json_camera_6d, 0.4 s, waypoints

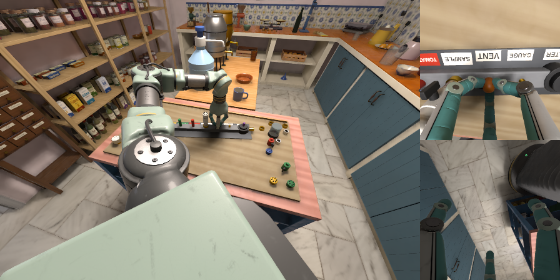R 511 374 69, 0 67 74, -49 -65 59, 142, tips 0 -82 147, 71 41 147, -71 41 147. L 44 -83 760, 0 67 74, 90 -33 29, 12, tips 0 12 144, 12 -10 145, -11 -7 144. Base. Head 61 48. Camera 570, 0 -67 -74
{"right": {"position": [0.511, 0.374, 0.069], "rotation": [-0.874, 0.360, -0.325, -0.485, -0.649, 0.586], "gripper": 0.142, "thumb": [0.000, -0.082, 0.147], "index": [0.071, 0.041, 0.147], "middle": [-0.071, 0.041, 0.147]}, "left": {"position": [0.044, -0.083, 0.760], "rotation": [-0.440, -0.665, 0.603, 0.898, -0.329, 0.292], "gripper": 0.012, "thumb": [0.000, 0.012, 0.144], "index": [0.012, -0.010, 0.145], "middle": [-0.011, -0.007, 0.144]}, "base": [0.000, 0.000, 0.000], "head": [1.065, 0.836]}

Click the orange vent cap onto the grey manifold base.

{"right": {"position": [0.510, 0.375, 0.068], "rotation": [-0.875, 0.361, -0.323, -0.485, -0.650, 0.585], "gripper": 0.142, "thumb": [0.000, -0.082, 0.147], "index": [0.071, 0.041, 0.147], "middle": [-0.071, 0.041, 0.147]}, "left": {"position": [0.044, -0.085, 0.757], "rotation": [-0.439, -0.666, 0.603, 0.898, -0.329, 0.291], "gripper": 0.000, "thumb": [0.000, 0.008, 0.142], "index": [0.006, -0.007, 0.142], "middle": [-0.005, -0.004, 0.141]}, "base": [0.000, 0.000, 0.000], "head": [1.064, 0.836]}
